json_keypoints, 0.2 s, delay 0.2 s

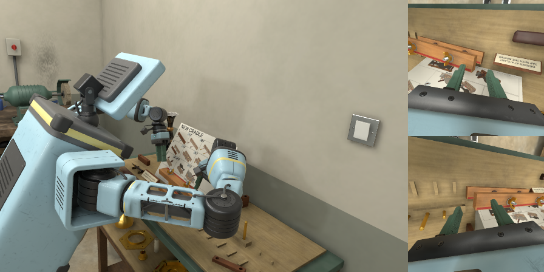R 487 -193 932, -4 36 -93, -28 89 36, 63. L 509 162 934, -9 -36 -93, 10 93 -37, 46. Base. Camera -177 -1003 1487, 59 75 -30, 79 -60 7
{"right": {"points": [492.2, -236.1, 1044.0, 498.7, -229.9, 917.5, 475.7, -156.2, 946.8]}, "left": {"points": [519.9, 204.9, 1045.6, 512.4, 192.5, 922.0, 506.1, 131.4, 946.1]}, "base": [0.0, 0.0, 0.000]}

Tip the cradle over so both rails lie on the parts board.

{"right": {"points": [491.7, -245.8, 1043.7, 487.1, -239.6, 917.0, 487.5, -163.0, 947.6]}, "left": {"points": [520.6, 213.1, 1043.1, 511.0, 197.9, 919.9, 509.8, 136.9, 945.3]}}
